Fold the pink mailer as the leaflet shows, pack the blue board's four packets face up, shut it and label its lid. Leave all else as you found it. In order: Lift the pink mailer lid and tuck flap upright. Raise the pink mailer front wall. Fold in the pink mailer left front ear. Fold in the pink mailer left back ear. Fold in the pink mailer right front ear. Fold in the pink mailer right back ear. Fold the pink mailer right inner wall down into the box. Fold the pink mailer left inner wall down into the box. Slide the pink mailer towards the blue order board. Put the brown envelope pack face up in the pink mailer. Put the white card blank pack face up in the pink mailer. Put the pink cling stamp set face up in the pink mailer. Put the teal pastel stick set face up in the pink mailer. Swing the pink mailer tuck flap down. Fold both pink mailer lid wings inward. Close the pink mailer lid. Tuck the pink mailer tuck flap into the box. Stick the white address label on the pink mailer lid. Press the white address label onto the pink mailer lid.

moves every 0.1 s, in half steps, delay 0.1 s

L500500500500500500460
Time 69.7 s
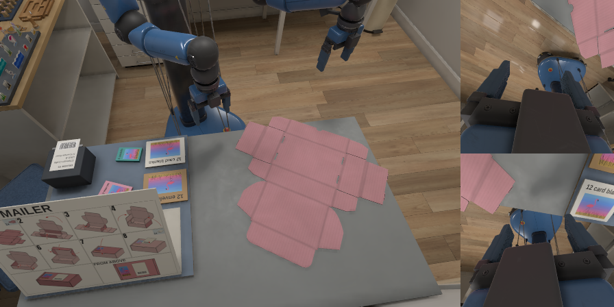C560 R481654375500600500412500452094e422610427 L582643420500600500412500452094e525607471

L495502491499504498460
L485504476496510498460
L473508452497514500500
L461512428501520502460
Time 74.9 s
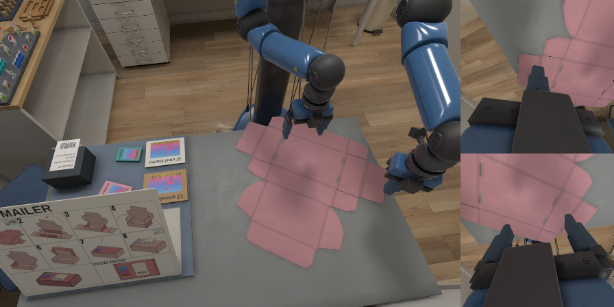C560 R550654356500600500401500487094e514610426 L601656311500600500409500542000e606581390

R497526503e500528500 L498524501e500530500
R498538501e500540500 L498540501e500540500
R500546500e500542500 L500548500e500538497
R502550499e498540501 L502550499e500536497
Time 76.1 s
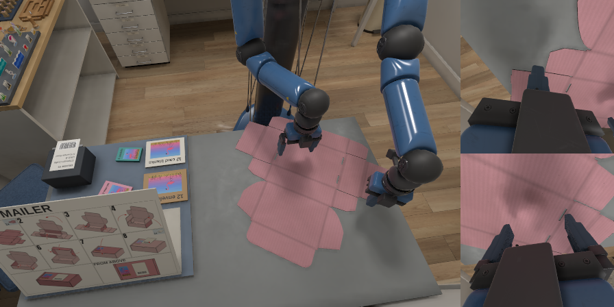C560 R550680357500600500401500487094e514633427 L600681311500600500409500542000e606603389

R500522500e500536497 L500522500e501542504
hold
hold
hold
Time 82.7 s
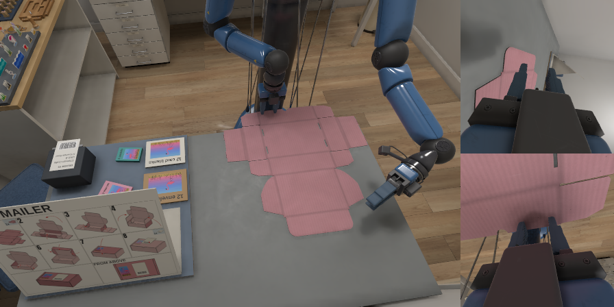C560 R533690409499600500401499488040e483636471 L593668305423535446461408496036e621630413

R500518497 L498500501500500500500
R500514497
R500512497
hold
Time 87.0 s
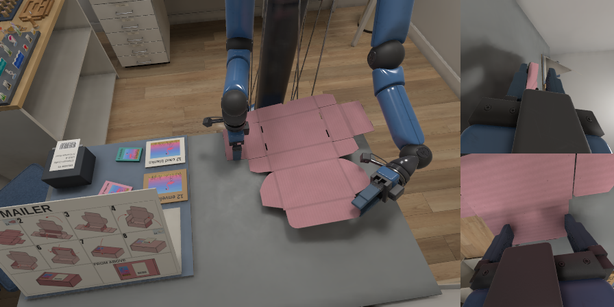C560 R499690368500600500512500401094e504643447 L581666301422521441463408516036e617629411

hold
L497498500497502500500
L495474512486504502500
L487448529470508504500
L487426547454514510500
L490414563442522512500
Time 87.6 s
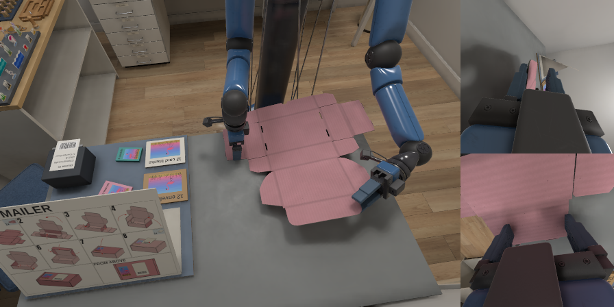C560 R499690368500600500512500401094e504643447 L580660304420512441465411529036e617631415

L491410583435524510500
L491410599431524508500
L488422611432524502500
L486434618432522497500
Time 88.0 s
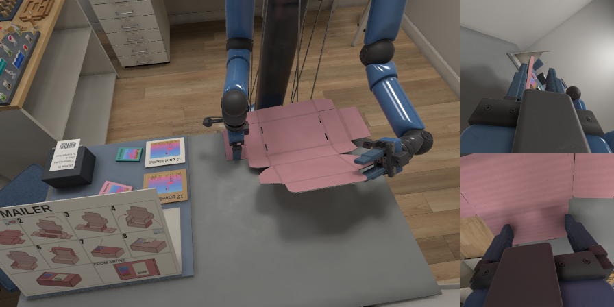C560 R499690368500600500512500401094e504643447 L578640323411482458480433572036e617636424

L486452624435516494500
L485466626437512493500
L482482629440508493500
L481496627441504494500
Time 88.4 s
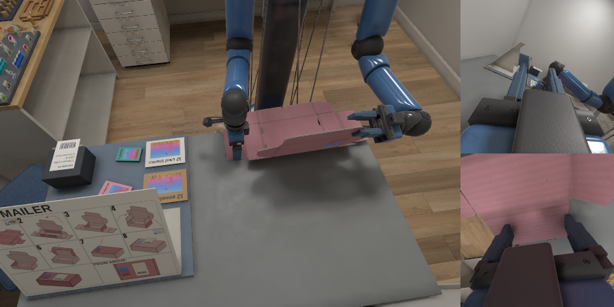C560 R499690368500600500512500401094e504643447 L576628350406470481488478597036e615640439

L483510626441502494500
L484524625441502494500
L485540619442498493500
L484552612445494496500
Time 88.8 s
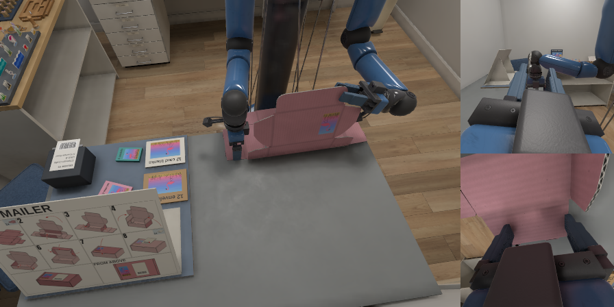C560 R499690368500600500512500401094e504643447 L573630379405470496489524596036e611643459

L484560599449490501500
L483566587451486504500
L485566570460488505500
L490554547470492504500
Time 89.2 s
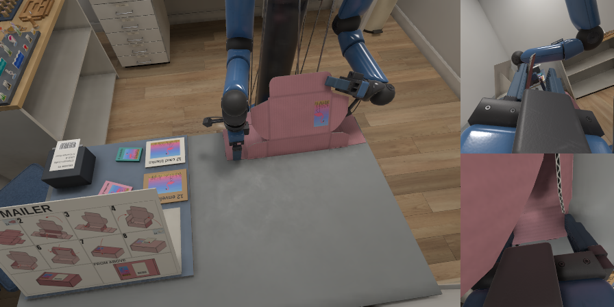C560 R499690368500600500512500401094e504643447 L570643403405469501481560578036e606641477

L498510501497500500500
L504460452527508495500
L510432411546516493500
L515426386557520494500
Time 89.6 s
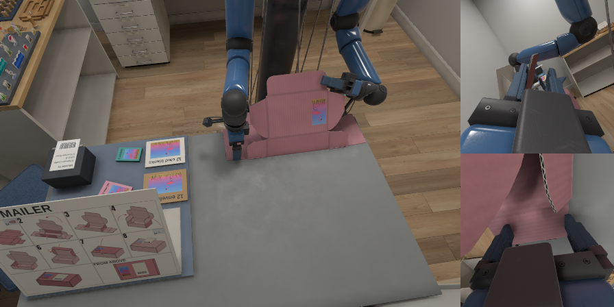C560 R499690368500600500512500401094e504643447 L570644404405468501480562576036e606640478

L517432367565514500500
L515444352569506505500
L514466345572500508500
L516486341572498508500
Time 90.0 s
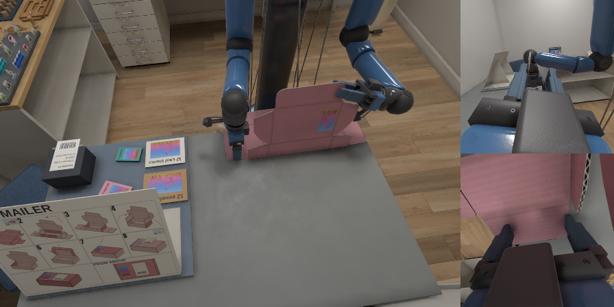C560 R499690368500600500512500401094e504643447 L573630377405470497490520597036e612643456

L516504354566498508500
L516518372560496507500
L526530403549492506500
L540538433538490505500
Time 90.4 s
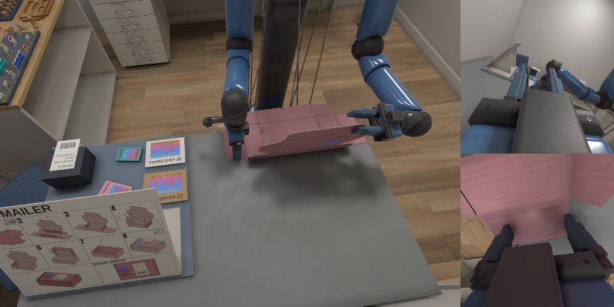C560 R499690368500600500512500401094e504643447 L577629345407470481490470595036e616639434

L553538461528492503500
L557532484516494500500
L536522493
L512508495
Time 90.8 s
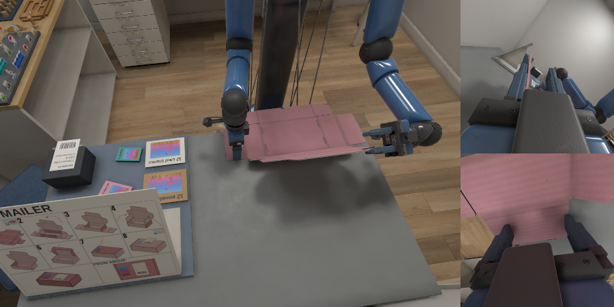C560 R499690368500600500512500401094e504643447 L587636336409473470486451586036e620637429

hold
hold
hold
R498510501e499494506 L497496497e498494501
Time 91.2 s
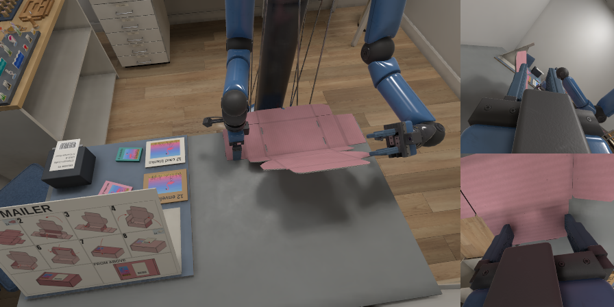C560 R499690368500600500512500401094e504643447 L589637336409473469486450586036e620637428

R498496501e499480506 L497482497e498480501
R500478500e501466504 L499466498e500466500
R500456500e500458500 L498454501e500460503
R500446503e500458500 L500448503501500502500e500460503
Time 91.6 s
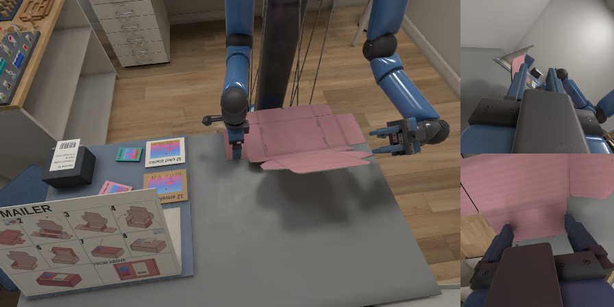C560 R499687368500600500512500401094e504639448 L589632335409474469485450586036e620633429

R500452503e500460500 L501454502e498460501
R500460500e500460500 L501460502500500500500e500460500
R500464497e500460500 L500464500e500460500
R500462497e500460500 L499462498e500460500
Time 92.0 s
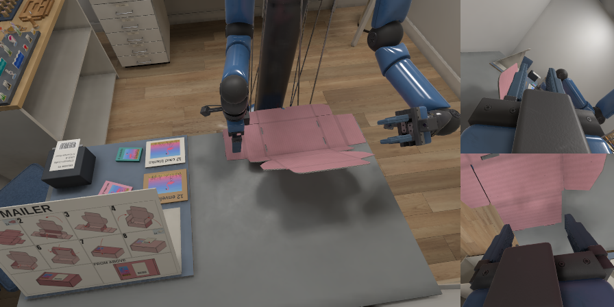C560 R499676369500600500512500401094e504629448 L589621336409473469486450585036e620624429

R500460500e500460500 L499462498e502460499
R501462502e501460502 L500462500e502460499
R501472502e500460503 L501472502e500460497
Re500474503 L501486502e502474499
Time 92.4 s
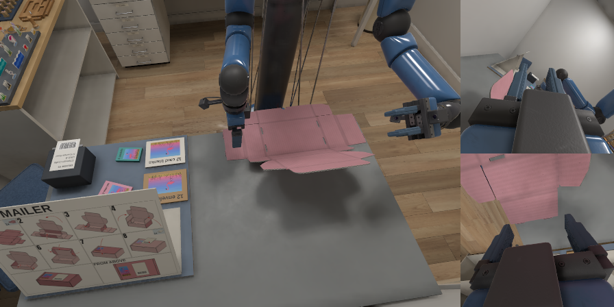C560 R499668368500600500512500401094e504620447 L589613335409473469486450585036e620615429

R498498501
hold
hold
hold
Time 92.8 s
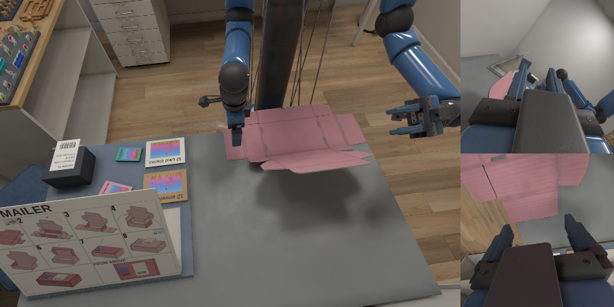C560 R499667369500600500512500401094e504617448 L589612335409473469486450585036e620612429

R506502501499500498468 L494510508504498492464
R511506501500500497500 L487524516507496484500
R520510502502500496500 L483542527514492476500
R528512503 L479558538520488468500
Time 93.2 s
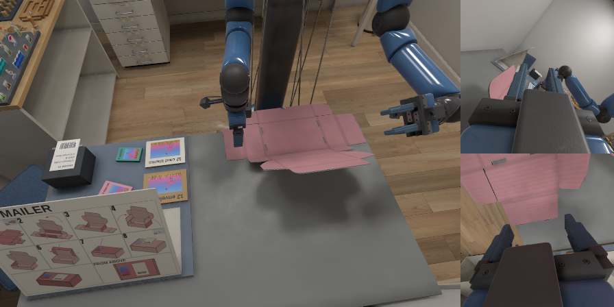C560 R501668369501600500512500401094e504617448 L587616338408483466479448583036e619613432

R534514503499500496500 L480572548525482464500
R538516505501500494500 L480582558529480463500
R538516505501500494500 L484584565530478464500
R538516502501500494500 L489582571529478466500
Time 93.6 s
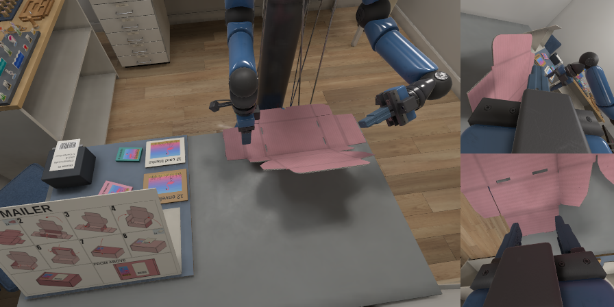C560 R509672369504600501512500401062e504617448 L583633349413516453453442567000e613617450

R539516504 L491582577528480469500
R541514502499500496500 L491580580528482471500
R541516502 L491578586528484474500
R539516504502500496500 L490576591526488475500
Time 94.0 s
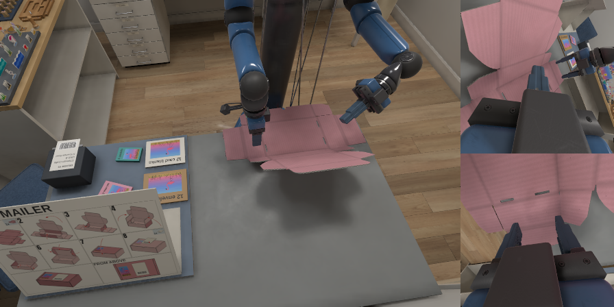C560 R518675370507600501512500401062e504617449 L581651367428547448431444545000e608616473

R539514504502498496500 L490574597524492475500
R538516502499498496500 L490570597521496475500
R539516504499500496500 L486568600520502473500
R539516504501500494500 L485564601517506473500
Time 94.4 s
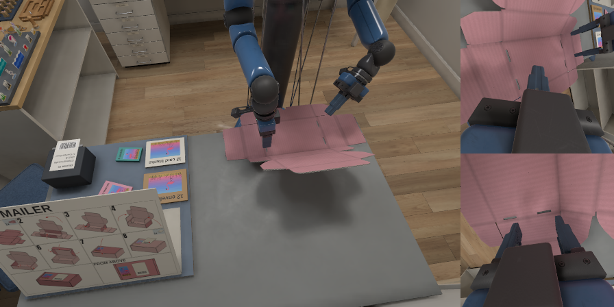C560 R526679370510599501513500401062e504617448 L579668388442568454418452532000e609611491

R538516502501500494500 L485560601513514471500
R538518502 L484558599509524470500
R538518502502500496500 L482554591503532472500
R535516502501500494500 L480550579495536475500
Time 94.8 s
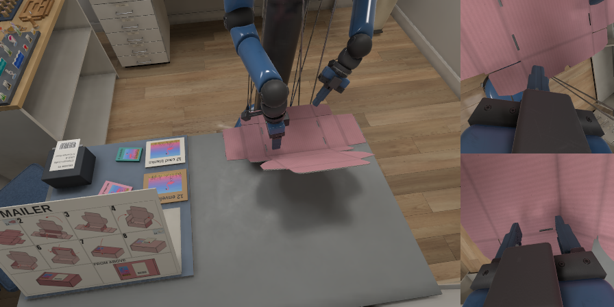C560 R535683371513599502513500401062e504617446 L575681411455583467414469540000e623606501

R531516503501500494500 L473544561486540477500
R528520503501500494500 L468540542483542480500
R516522500 L466546515488528489500
R504526499 L470554491
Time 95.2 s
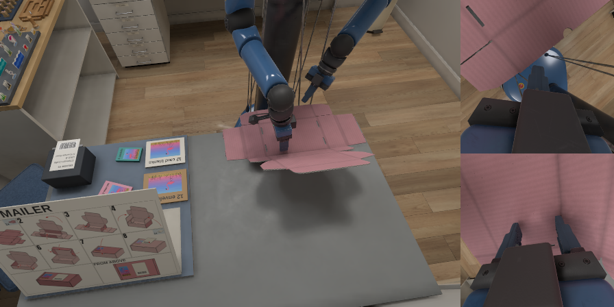C560 R542687371517599502513500401062e504617444 L569691423459587471426487566000e642605493

R498524501 L480538488
R498518501 L492512496
R498520501
hold
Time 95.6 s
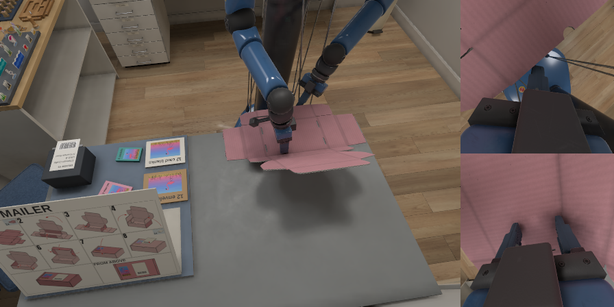C560 R542690371517598502512500401062e505617443 L566698421459587471427488567000e640608486

hold
hold
hold
L500500497
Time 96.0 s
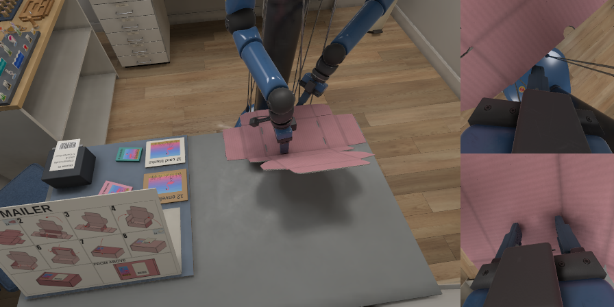C560 R542690371517599502512500401062e505617443 L566698421459587471427488567000e640608486

L501498494
L501494486
L500486482
L501480486
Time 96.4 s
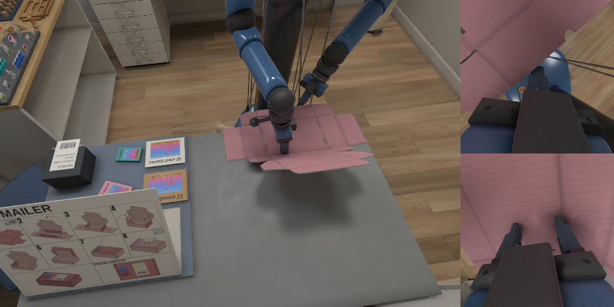C560 R542690371517599502512500401062e505617443 L566697420459587471427488567000e639608487

L501470489
L500460484
R497520503 L499454477
L502448467
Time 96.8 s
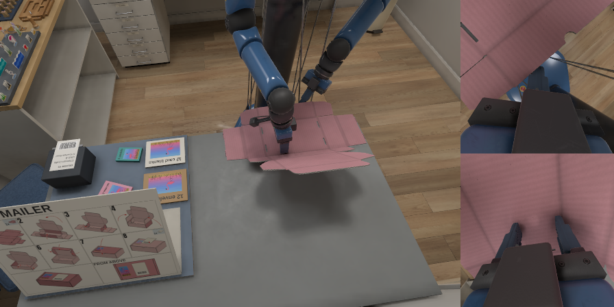C560 R542690371517599502512500401062e505617443 L567690418460587472427488567000e638607490

L503448456
L502454446
L504462442
L504470439
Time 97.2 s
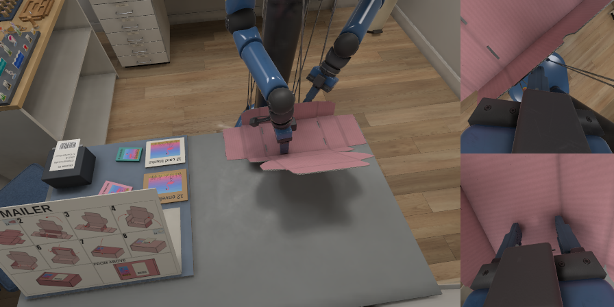C560 R542690371517599502512500401062e505617443 L568680410459587472427488567000e632608492

L504478439
L506490438
L507502442
L505508449
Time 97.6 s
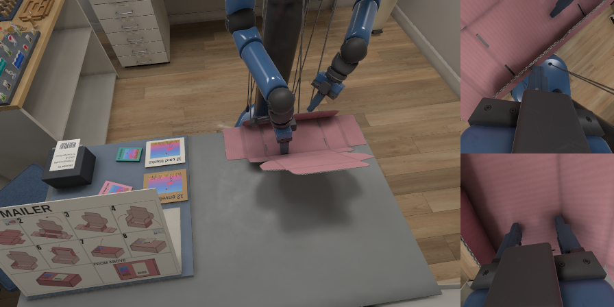C560 R542690371517599502511500401062e505617443 L569677398459587472427488568000e623612487

L502512462
L501510473
L501502492
L497490513
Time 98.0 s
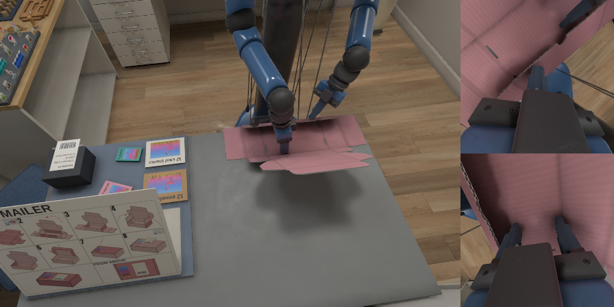C560 R542690371517599502511500401062e505617443 L570679392459587472427488568000e619614482

L498488538
L504496564
L513508578508492494500
L521514576522474482500
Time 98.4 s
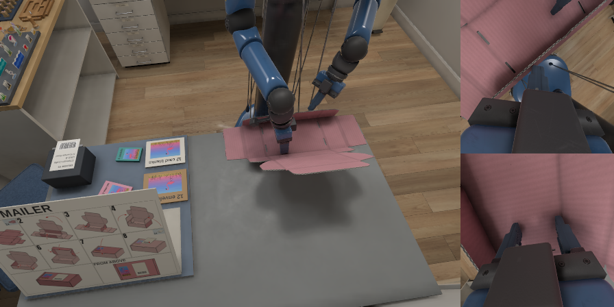C560 R542690371517599502511500401062e505617443 L570678403460587471426488567000e624611489

L535518562532462473500
L553524545535458471500
L564528524535458471500
L572530508535458471500
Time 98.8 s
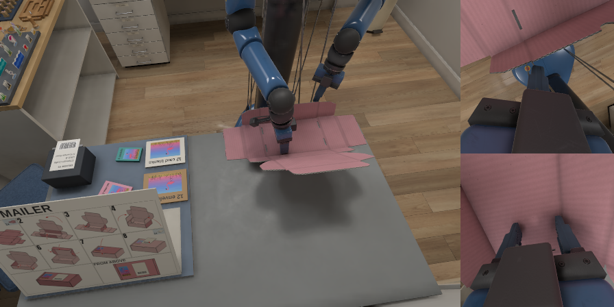C560 R542690371517599502511500401062e505617443 L580682416485598485409492541000e632609490

L558524498529466476500
L527512495515484487500
L507504496505496496500
hold
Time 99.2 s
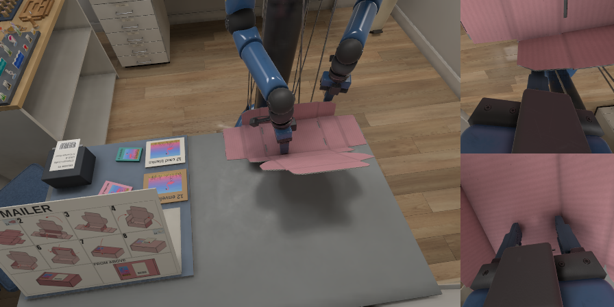C560 R542690371517599502511500401062e505617443 L590686416500600500402500522000e625612486

hold
hold
L500480456
L498462416500502500500
L494464409
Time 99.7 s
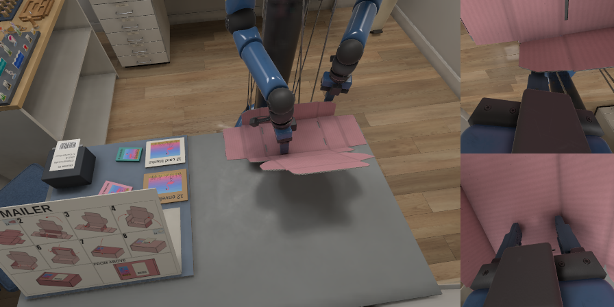C560 R542690371517599502511500401062e505617443 L590684413500600500402500522000e623613484

L488478416
L466494427
L443506444
L435514466
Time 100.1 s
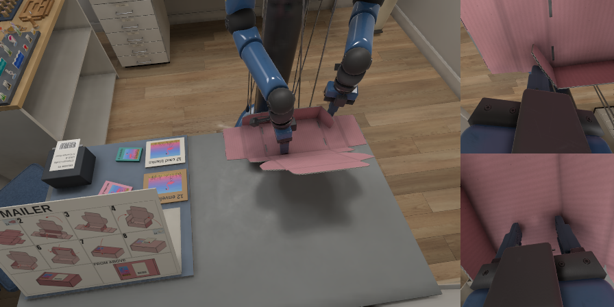C560 R542690371517599502511500401062e505617443 L586680395500600500403500522000e615617469

L439516483
L446518498
L452518508
L461520519
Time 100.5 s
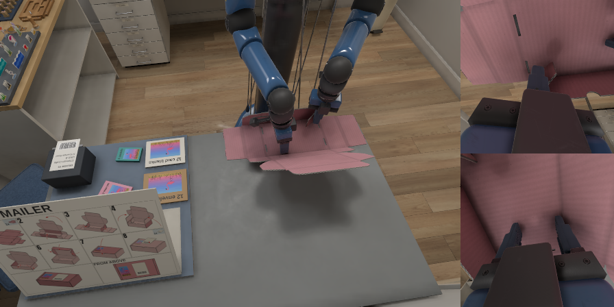C560 R542690371517599502511500401062e505617443 L573682391500600499403501523000e612617460

L469524526
L481526518
L494510502500500500500
L501480486
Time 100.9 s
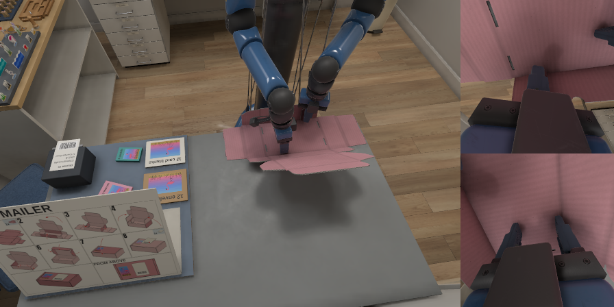C560 R542690371517599502512500401062e505617443 L567685395500600500403500523000e612617459

L507456474500500503500
L528436456493494514500
L551428437486490524500
L574446423486488530500
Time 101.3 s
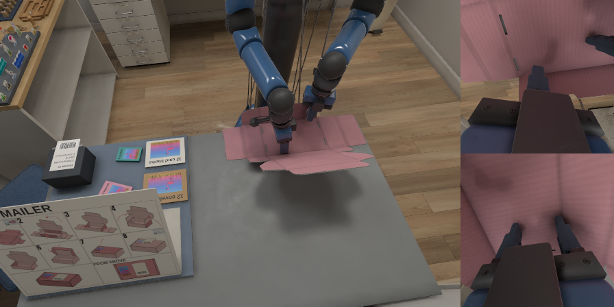C560 R542690371517599502512500401062e505617443 L569676389495600497402496521000e612617460

L585474414486490533500
L588502412487492531500
L586522410490492532500
L579538411491492533500
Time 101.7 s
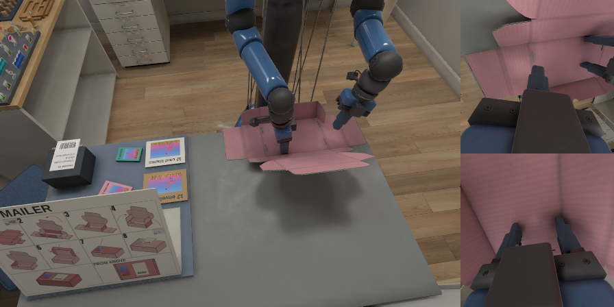C560 R542690371517599502512500401062e505617443 L587669371472595486405474515000e611617459

L569550414493494532500
L554556424493496529500
L540558433495496528500
L506546454497496518500
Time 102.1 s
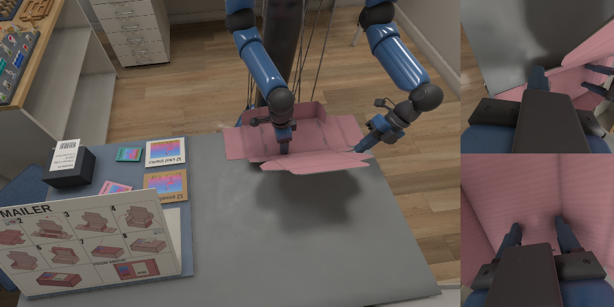C560 R542690371517599502512500401062e505617443 L602679353450584479414451513000e615616442

L465528480
L456516503500500500500
L477506519
L488486533
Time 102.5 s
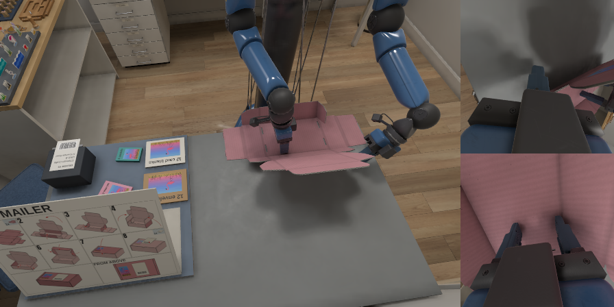C560 R542690371517599502512500401062e505617443 L599686348443579477418444513000e616614435

L486466546
L473464561496502485500
L460472580490504466500
L445486574488504458500
